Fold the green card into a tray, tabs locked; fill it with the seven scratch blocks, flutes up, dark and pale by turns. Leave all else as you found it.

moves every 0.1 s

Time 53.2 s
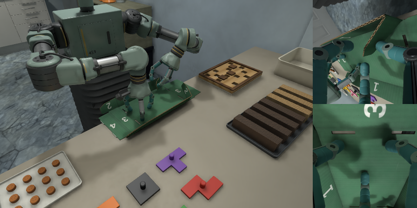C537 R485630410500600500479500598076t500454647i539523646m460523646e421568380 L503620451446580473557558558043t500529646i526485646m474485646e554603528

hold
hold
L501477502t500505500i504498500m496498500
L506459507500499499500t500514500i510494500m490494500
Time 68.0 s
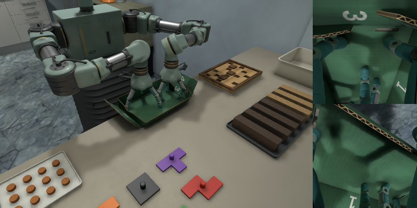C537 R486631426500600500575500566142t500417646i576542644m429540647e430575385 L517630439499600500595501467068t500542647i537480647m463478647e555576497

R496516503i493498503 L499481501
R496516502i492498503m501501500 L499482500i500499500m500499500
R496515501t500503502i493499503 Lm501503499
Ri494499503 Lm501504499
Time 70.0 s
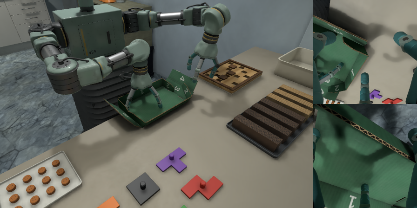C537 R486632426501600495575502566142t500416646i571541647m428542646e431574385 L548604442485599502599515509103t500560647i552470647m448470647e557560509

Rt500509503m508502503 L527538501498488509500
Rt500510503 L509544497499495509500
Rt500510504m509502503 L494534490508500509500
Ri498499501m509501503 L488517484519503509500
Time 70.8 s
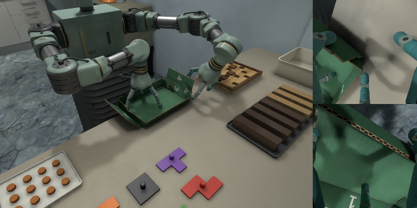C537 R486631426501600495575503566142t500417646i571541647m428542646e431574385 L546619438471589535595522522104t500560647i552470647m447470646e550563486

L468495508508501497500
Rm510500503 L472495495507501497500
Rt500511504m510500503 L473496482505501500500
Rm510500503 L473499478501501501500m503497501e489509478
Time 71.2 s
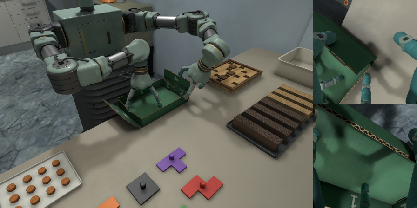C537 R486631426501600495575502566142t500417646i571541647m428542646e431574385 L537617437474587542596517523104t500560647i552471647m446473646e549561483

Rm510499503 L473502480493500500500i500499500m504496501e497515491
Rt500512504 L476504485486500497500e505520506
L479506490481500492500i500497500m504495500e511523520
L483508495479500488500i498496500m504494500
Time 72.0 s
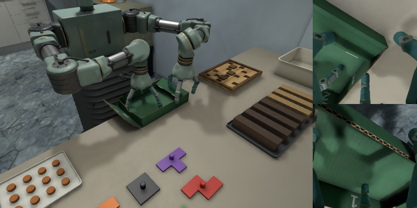C537 R486632426501600495575503566142t500417646i571541647m428542646e431574385 L528621431498600503598501519104t500560647i552468646m448470647e553573493

Rt500513504i497500501m511497504 L495488503477500480500
L495487503479501482500
Rm512496505 L497492501486501489500i499501501m500501500
Rt500514505 Lm498504501
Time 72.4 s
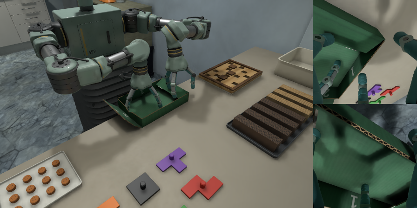C537 R486632426501600495575503566142t500417646i571542647m428542646e431574385 L527617432516597481597488520105t500560647i551467646m450466646e556573499

Ri498499501 Li499502501m498505501
Li499503501
Ri498498501m513495505 Li499504501
Rt500514505 L500501501499497499500t500495500i495506501m504503500
L498503508498491501500t500489500i491509500m510506500
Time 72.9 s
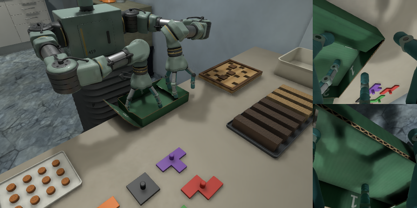C537 R486631426501600495575503566142t500417646i570541647m428542646e431574385 L527617432516597481597488520103t500559647i552467647m449470647e556573500

L497504514497484503500
Rt500515505i499499501 L497506516498479505500t500493500i491508500m510506500
Rm513494505 L497506515501478507500t500496500i490508501m510506500
L495507513506479510500t500497500i490508501m510506500
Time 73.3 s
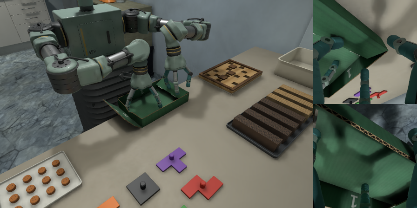C537 R486631426501600495575503566142t500417647i571541647m428542646e431574385 L526618436515597482592492538079t500549647i539475646m459476647e556576502

Rm514494505 L495508512509480512500t500492500i492507501m511506500
L496510511510480514500t500488500i497505501m505503500
Rm514493505 L498512510510482512500t500488500i500503501m505503500
L499516507509488506500t500495499i496506499m508505498
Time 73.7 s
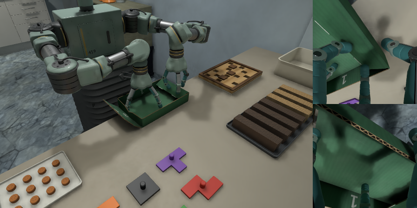C537 R486631426501600495575503566142t500417647i572541646m428542646e431574385 L524620441504600494581500559054t500539647i525482646m469482647e556579502

L499520504508494498500t500487496i486512494m520512493
L499522501509498492500t500498500i506501501m501501500
Rt500516504 L499519500509500490500i509498502m496499501
Ri497499501m515492504 L500512499507500492500i515495504m490496503
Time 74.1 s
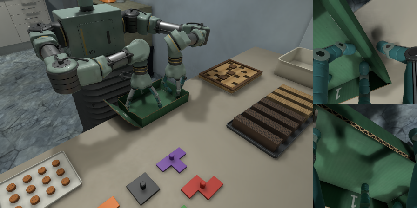C537 R486631426501600495575503566142t500417647i572541646m428542646e431574385 L524627442507600506575490565042t500531646i523485645m477485645e555580498

Li511498503m492498502
Rm515492505 L501501500m494499501
Li501500500m495501501
Rt500517505m515491506 Li498501499
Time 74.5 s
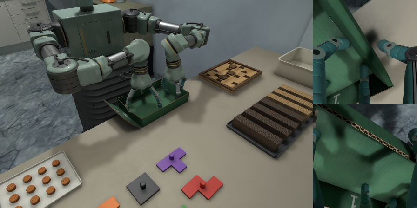C537 R486632426501600495575503566142t500417646i571541647m428542646e431574385 L524629442511599509575486565054t500533647i533482648m470481647e554579496

Lt500485500i487507499m510508500
Lt500484499i491505501m507506502
Lt500480496i494504502
Lt500479493i500503501m502505501
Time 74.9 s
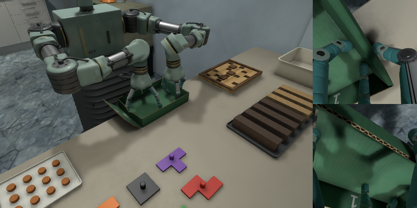C537 R486632426501600495575503566142t500417646i570541647m428542646e431574385 L524628442511599509575486565041t500522647i526483649m473481650e554579496

Rm516490506 Lt500479493i502503501m499505501
Lt500478492i503504501m498506501
Lt500478490i504505500m497507500
Ri499500501 Lt500479490i505506500m495508500
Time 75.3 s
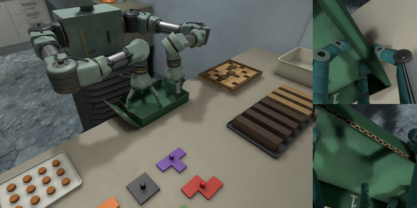C537 R486632426501600495575502566142t500417646i570541647m428541646e431574385 L524628443511599509575486565041t500518648i527481650m473479650e554579496

hold
Rt500518506m516490506
hold
Ri497499502
hold
Rm517490506
Ri496498502 L498502499t500497499i489510497m512512497
Ri495497502 L499503499
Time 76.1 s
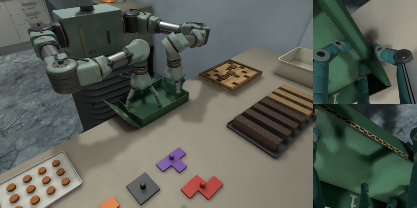C537 R486631427501600495575502566142t500417647i573542646m428541646e431574385 L524628443511599509575486565041t500518648i527481650m473479650e554579496

Ri494497502 L500504500500500501500i489510497
L501502501497500505500i489509497m511512497
Rt500518505m518490506 L502500503493500508500i490509497m510511497
L503499503491500511500m510511497
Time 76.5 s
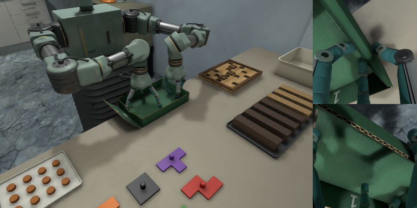C537 R486631426501600495575503566142t500418647i570541647m428541646e431574386 L524628443506600505576492565032t500521649i521484649m480483650e555581499

L503497503490500512500i491509497m509511497
L504496503489500513500i490510497m509511497
Ri498499501 L504495503489500513500m509511497
Rt500517505 L504496504490500512500i492509497m508510497
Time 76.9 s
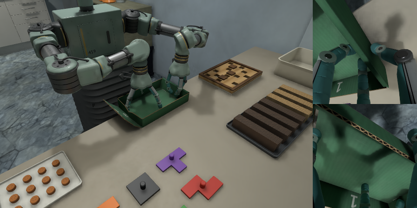C537 R486631426501600495575503566142t500418647i570541647m429542646e431574385 L525627443489599491575514564024t500520649i515486649m486486649e557587510

L504495503492500510500i492509497m508510497
Ri498499501 L503495503494499507500i492509498m508510497
L502496502498499502500m509511497
Ri499499501 L500501500508500491500i492510497m509511497
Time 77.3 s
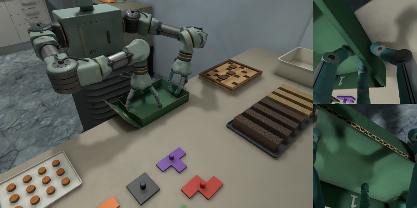C537 R486631426501600495575503566142t500418647i570541647m429542646e431574385 L525626443482597485574523564020t500519648i513487650m488487651e557590516

Rm518489507 L498505498515500483500i491511496
Rt500516505 L499507498515500482500t500488495i485514491m516515490
L500508500511499488500t500477488i473522479m528523478
Ri497498501m518488506 Lt500467479i464528465m536529463
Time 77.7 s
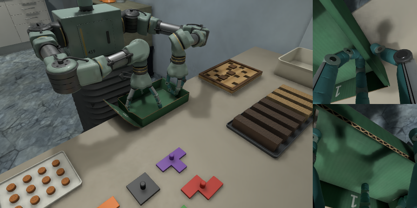C537 R486631426501600495575503566142t500418647i572541647m429542647e431574386 L525627443500600499576500565016t500518648i506486648m495486648e556584505

Lt500466478i466529465m534530463
Lt500468480i468528467m533529465
Rm518488505 L501503501501500499500i469522469m532523467
Lt500473483m532521468
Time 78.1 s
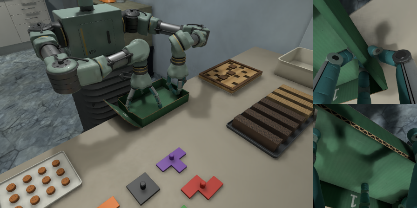C537 R486631427502600495575502566142t500417647i570540647m429541647e431574385 L525628444501600501576499566002t500513645i505494645m495494646e556583504

Rm518489505 L500501500t500482490i478515483m523515482
Rt500516504 L499498500500500501500t500495498i494504497m506504497
Ri499500500 L499491499499500501500t500501500i501500500m499500500
Ri499501500 L499478499t500502500i502499500m498499500
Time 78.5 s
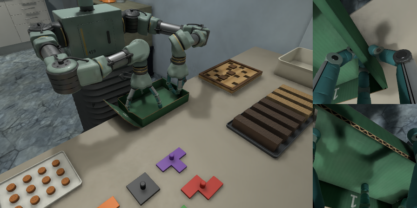C537 R486631426501600495575502566142t500417646i570540647m429541646e431574385 L525628444500600501576499566006t500515646i506493646m494493647e556583504

L499466499t500503499i503499499m498499499
Rt500516505 L500461501t500504499i505498499m495498499
Ri500501500 L503468503t500515500i517492500m482492499
L507484506t500513501i516493501m483493500
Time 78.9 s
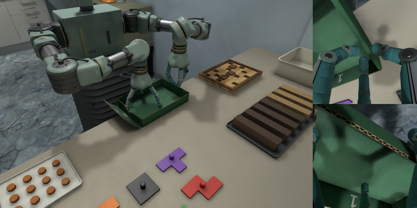C537 R486631426502600495575502566142t500417646i571540646m429541646e431574385 L526615444500600500576500566027t500525646i516489646m484489646e557575503

L509499508t500507501i512495501m488495500
L507509506t500499500
Rt500517506i499501501 L503513503t500498500
L500514500
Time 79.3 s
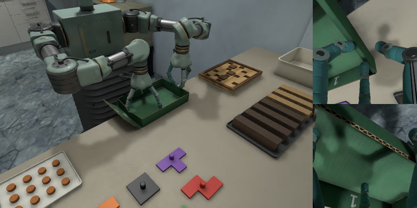C537 R486631426501600495575502566142t500417646i572541646m429541646e431574385 L528618446500600500576500565039t500528646i524486646m476486646e557576507

L499513499
Rt500517505m519489506 L499511499
Lm500500501
Ri497499501 L500510500501500500500
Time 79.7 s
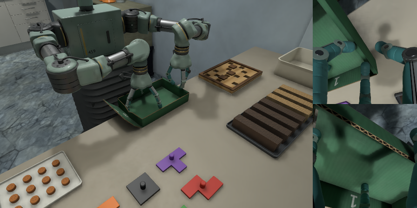C537 R486631426501600495575503566142t500418647i573542646m429541646e431574385 L528618446500600499576501565039t500528646i524487645m476487645e557577507

Li500499502m499499502
Ri496499501 Lm499498502
Ri497499501 L500508501t500505500i505495503m495495503
Rt500516504 L500496501t500513500i514490503m486489502
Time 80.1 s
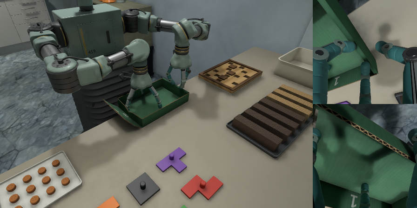C537 R486631426501600495575503566142t500418647i570541647m429541646e431574385 L528618446500600499576501565040t500531646i524487645m476487645e557577507

L497483500t500521500i524483502m475483501
L485479500t500525500i536478499m464478499
Rt500516505 L469481500t500526500i528484498m473485498
L458491501t500526500i521489498m479489499
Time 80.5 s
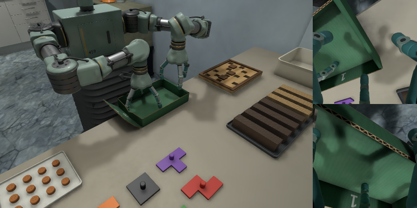C537 R486631426502600495575502566142t500417646i571541647m429541647e431574385 L522613446500600500576500565114t500561647i558466646m442466646e557574504

L454498500t500523500i516492500m484492500
L458509500
L464521500t500507500
Ri499500501m518489506 L477536499t500505499
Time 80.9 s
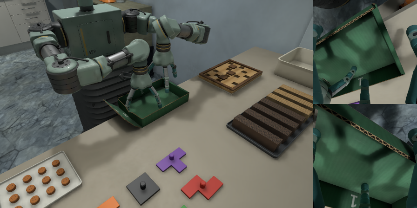C537 R486631426501600495575502566142t500417646i571541647m429541647e431574385 L509615447500600500576500566142t500579647i571459646m429459646e554577495

L489546498t500503499
L500543496t500502500
R497512502 L505533494
R495499503 L503523496
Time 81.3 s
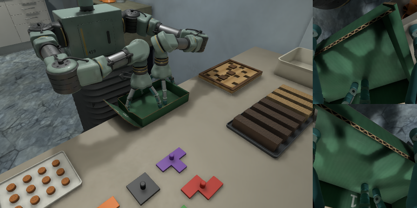C537 R486631427501600495575502566142t500417646i572542646m429541647e431574385 L507631445500600500576500565142t500583647i571459647m429459646e553587495

R494485504i497498501 L499519500t500499500
R494482505i497498501 L497517503
R497486503t500504501i500499500m509496503
Rt500490497i501501499m490507497 Lm503500502
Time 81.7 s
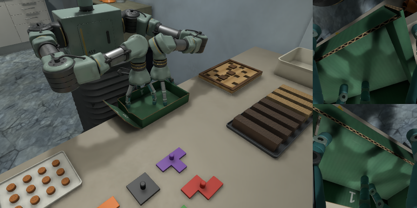C537 R484627428500600499575500566125t500432651i569540647m446531652e430572385 L507632445503600497576499565142t500586645i571459647m425458644e552589496

Rt500487496i502501499m485509495 Lt500495502m505501503
Rt500489496m485508494 Lt500494503m507502504
Rt500494498m491505496 Lm509503505
Lt500493503m510504505
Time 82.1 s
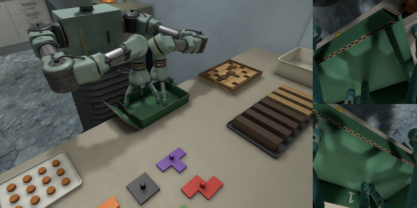C537 R484627428500600500575500566142t500419647i571541647m431540647e430572385 L507632445504600498576498565142t500585645i571459647m423456644e552588495

R500486500t500511500i493496500m506497500 Lt500492503m512505505
R500462500t500513500i490494500m510494500 Lm513505505
R499442494500499500500i490494500m510494500 Lt500491503m514506505
R497437485501496500500t500507499i491495499m509495499 Lt500491504m514507506
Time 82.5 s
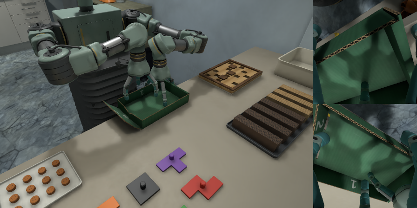C537 R484613427500600500575500566123t500431647i560535647m440535647e430565385 L507632445504600498575498566142t500585645i571459647m424456644e552588495

R492450467503491501500t500506500i491495500m509495500 Lt500490504m515508506
R488470448505485500500t500505500i496498500m503498500 Lt500490504m516508507
R485488434507482500500t500505500i496498500m504498500 Lt500489504m517509507
R484497428507480499500t500498500i494497500m506497500 Lm518510507
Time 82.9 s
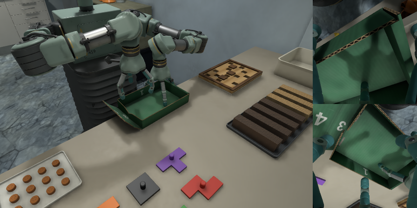C537 R480603409500600507562495578108t500438647i554531647m446531647e418555380 L507632445504600498575498566142t500585646i571459647m424456644e552588495

R484498428507479499500t500509501i480488499m520488499 Lt500488504m519511508
R484498428506479499500t500502500i499500500m501500500 Lm520511508
R485503432506480498500t500510500i492495500m508495500 Lt500487505m521512508
R486512438507482496500t500498499i509505500m491505500 Lt500486505m522513508
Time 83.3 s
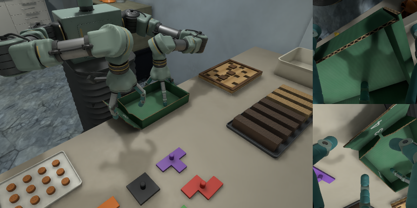C537 R474603384499599515541487590090t500444647i544526647m456526647e406553375 L507632445504600498575498566142t500585646i571459647m425456644e552588495

R491527454507486494500
R496543475507493492500 Lt500485505m523514509
R505544495508497498500 Lt500484505m524514509
R513530508511498509500i502501500 Lm525515509
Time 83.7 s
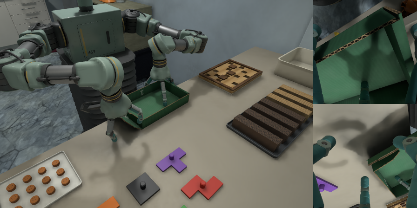C537 R472616375504597524532476592102t500440647i551529647m449529647e401562373 L507632445505600497575498566142t500585646i571459647m425456645e552588495

R520511512511497520500 Lt500483505m525515508
R522503515508496527500 Lm526516508
R519501515504496527500 Lt500482505
R511499518501497520500 Lm526517508
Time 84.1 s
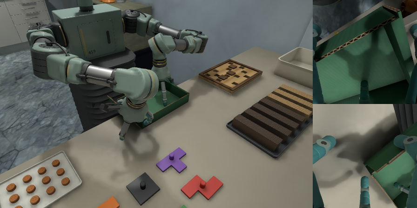C537 R479619380473590535535476590104t500440647i553530647m449529647e426560383 L507632445504600497575499566142t500584646i571459647m427457646e552588495

R505497520499498512500 Lt500482505m526517508
R506495521497498508500 Lm526518508
R512495521497498507500
R521496522499499505500m500502500 Lt500482505m527518507
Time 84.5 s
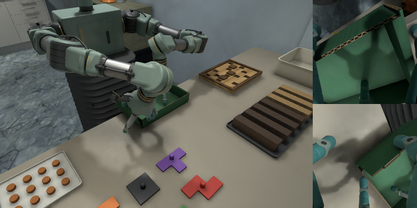C537 R481617387463587531536482592104t500440647i552529647m447527647e436558390 L507632445504600497575499566142t500583646i571459647m428458646e553588495

R523499523501500501500i499501499 Lm527518507
R522503523500501494500m501504500 Lt500482505
R517505522496501488500i499502499 Lt500482505
R512506518489501483500i499502500m501504500 Lt500482505
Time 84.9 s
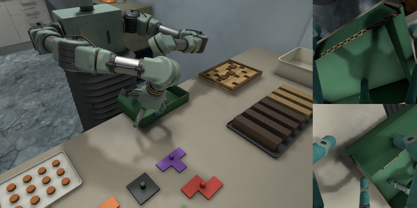C537 R489618394469591530535482592104t500440647i553528646m448529647e440559393 L507632445504600496575499566142t500583646i571459647m429459647e553588495

R507507515484501480500e465510471 Lm525518507
R503509511482501480500i497504501
R499509507482500481500i497505501 Lt500481506
R497501504481500481500 Li499499500
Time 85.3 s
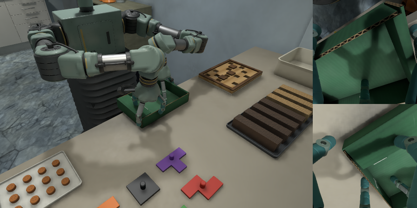C537 R491621397488599512533492594105t500440647i552530646m448530647e428562384 L507632445505600496575499566142t500583646i571459647m429459647e553588495

R497493504479500480500
R497488504478500479500
R497487504479500481500i498500501m502501499 Lt500481505
R498491502486500487500m501499500
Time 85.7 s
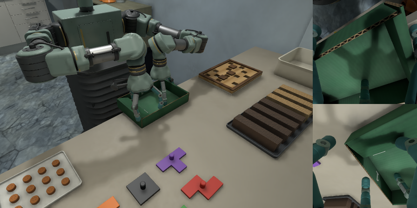C537 R490618398511598487533509594106t500440647i552533646m448532647e419560379 L507632445505600496575499566142t500583647i571459647m429459647e553588495

R500496500493500493500i498498501m500498500 Lt500480505
hold
Ri499497501
R500501499i499496500
